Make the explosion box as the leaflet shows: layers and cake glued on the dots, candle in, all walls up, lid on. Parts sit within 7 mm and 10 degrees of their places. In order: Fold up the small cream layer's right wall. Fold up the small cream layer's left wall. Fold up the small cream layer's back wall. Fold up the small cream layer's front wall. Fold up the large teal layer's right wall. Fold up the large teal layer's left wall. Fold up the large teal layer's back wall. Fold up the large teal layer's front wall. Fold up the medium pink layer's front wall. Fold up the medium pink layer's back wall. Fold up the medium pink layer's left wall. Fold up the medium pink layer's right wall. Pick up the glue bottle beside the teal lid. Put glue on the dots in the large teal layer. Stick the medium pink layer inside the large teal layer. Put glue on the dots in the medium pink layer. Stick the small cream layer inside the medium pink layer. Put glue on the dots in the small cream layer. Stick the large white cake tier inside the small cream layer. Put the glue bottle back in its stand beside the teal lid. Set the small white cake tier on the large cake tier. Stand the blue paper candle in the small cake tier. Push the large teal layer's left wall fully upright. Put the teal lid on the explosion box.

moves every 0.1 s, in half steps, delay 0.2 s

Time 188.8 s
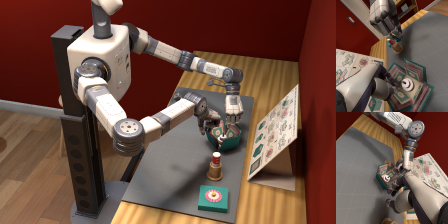C533 R541740578500600501566500575010t515533624i523559625m506559625r490541566l479539559e472689497 L576749606501600501497499600002t515465624i516440625m506456574r490460566l479461559e528714692

R486534554499496498500 L565494529500478500500t499504501i499497501m500500501r500500501l500500501
R491522529500496500500 L534502515500486500500m500500502r500500502l500500502
Lt499508502l500500502
L502500499m500500501r499500501
hold
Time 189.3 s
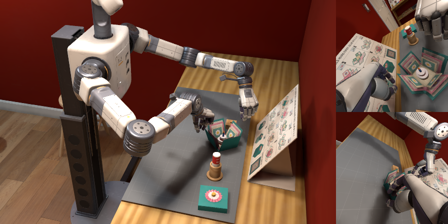C533 R538747590500600500564500577012t515533625i523560625m506560625r490541566l479539559e478693502 L589747611499600500482500598002t515465624i516440625m506456573r491460565l478461559e531710692

L500500500r500500501
R499512498 L501514502
R497534497e497508500 L504536502502498499500
R497548497 L503550500
R502546499 L500546500
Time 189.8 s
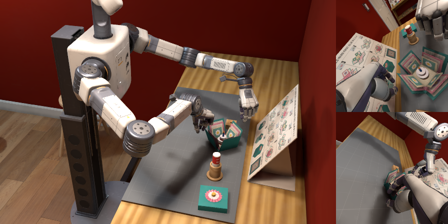C533 R538750590500600500564500577012t515533625i523560625m506560625r490541566l479539559e478694502 L590750612500600500482500598003t515467624i516440625m506456574r490460566l479461559e530711691

R513532502 L486532502
R529516506 L464514507
R540504510 L453504509
R546498516 L460500503
R543498516 L471500494
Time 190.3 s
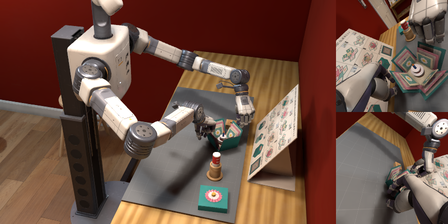C533 R543757591500600500564500577012t515533625i523560625m506560625r490541566l479539559e481698505 L584757613501600501482499598003t515467624i516440625m506456574r490460566l479461559e527716695

R533500514 L477500488
R521500509 L481502490
R512500505 L486500493
R507500502
R503500500
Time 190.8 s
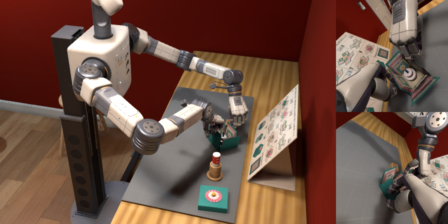C533 R550757594500600500564500577012t515533625i523560625m506560625r490541566l479539559e486698510 L578757611501600501482499598003t515467624i516440625m506456574r490460566l479461559e525717697

R490492495 L508492503
R474480488 L525480510
R482476473 L519474525
R516482457 L489482542
R545490445 L462492554
